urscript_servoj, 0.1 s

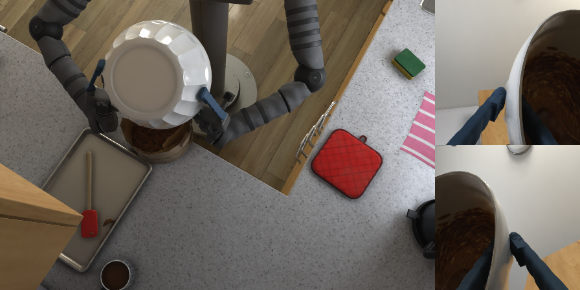R joints 58 46 -79 89 -88 -131 -1, 459 -218 1222, -29 24 93, -3 -97 24, 5. L joints 60 23 -83 81 -93 -112 -6, 507 34 1221, -13 -23 97, -28 -93 -25, 6. Camera 883 115 2120, -26 -2 -97, -10 100 0
servoj([1.0135, 0.7956, -1.3770, 1.5597, -1.5294, -2.2786, -0.0241]) # right
rq_move(245) # right
servoj([1.0537, 0.3986, -1.4489, 1.4170, -1.6273, -1.9487, -0.1081]) # left
rq_move(243) # left

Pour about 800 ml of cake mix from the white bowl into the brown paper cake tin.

servoj([1.0302, 0.7933, -1.3779, 1.5516, -1.5515, -2.2889, -0.0121]) # right
rq_move(255) # right
servoj([1.0589, 0.3956, -1.4475, 1.4258, -1.6367, -1.9567, -0.0913]) # left
rq_move(255) # left
